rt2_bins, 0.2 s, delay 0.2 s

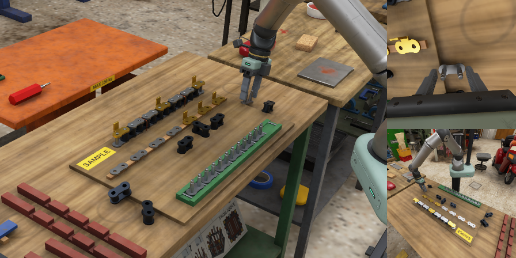R 376 -389 32, 14 18 -97, -64 -73 -23, 58. Camera 727 1237 887, -10 -85 -52, -99 7 8

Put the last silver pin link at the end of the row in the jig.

0 128 128 128 128 128 128 239
